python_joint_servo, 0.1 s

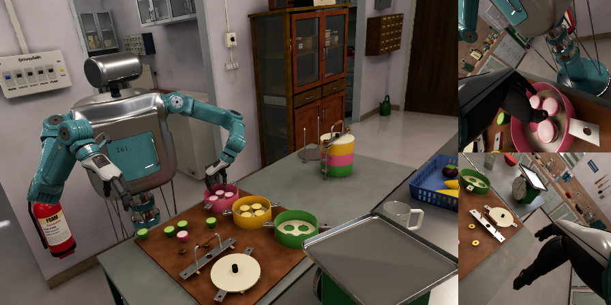R joints 66 19 -29 100 40 -104 20, 561 -141 302, 0 0 -100, 94 35 0, 96, tips 15 -12 123, 21 106 124, 4 106 125. L joints 21 63 -28 113 97 -80 -76, 324 277 77, 0 0 -100, 27 96 0, 28, tips 15 -16 124, 15 -75 125, 7 -44 63. Torso joints 326. Base. Camera 1383 -194 714, -82 43 -38, 50 86 -11
right.servo_j([1.154, 0.332, -0.509, 1.739, 0.697, -1.822, 0.344])
right.gripper.move(0.096)
right.move_thumb(0.015, -0.012, 0.123)
right.move_index(0.021, 0.106, 0.124)
right.move_middle(0.004, 0.106, 0.125)
left.servo_j([0.359, 1.103, -0.493, 1.975, 1.696, -1.388, -1.330])
left.gripper.move(0.028)
left.move_thumb(0.015, -0.016, 0.124)
left.move_index(0.015, -0.075, 0.125)
left.move_middle(0.007, -0.044, 0.063)
torso.move(0.326)
base.move(0.000, 0.000, 0.000)

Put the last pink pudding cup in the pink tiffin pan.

left.servo_j([0.532, 0.932, -0.579, 1.933, 1.608, -1.473, -1.197])
left.gripper.move(0.033)
left.move_thumb(0.015, -0.013, 0.124)
left.move_index(0.015, -0.079, 0.125)
left.move_middle(0.007, -0.042, 0.070)
